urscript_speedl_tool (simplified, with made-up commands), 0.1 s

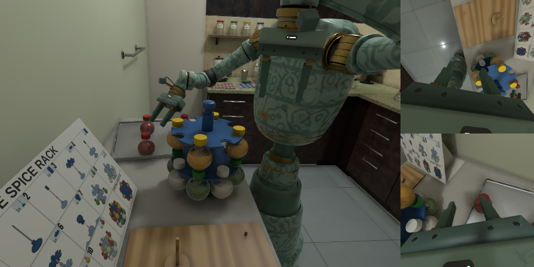R -152 349 847, -49 66 -56, -75 0 66, 56. L 169 119 461, -1 100 0, -93 -1 37, 60. Base. Camera 510, 2 42 91, 100 -4 0

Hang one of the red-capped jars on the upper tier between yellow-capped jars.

right: speedl(in_tool([0.006, 0.117, 0.102, -0.22, 0.01, 0.18]), a=5)
right: rq_move(125)
left: speedl(in_tool([0.000, 0.000, 0.000, 0.00, 0.00, 0.00]), a=5)
left: rq_move(115)
set_base([0.000, 0.000, 0.00])
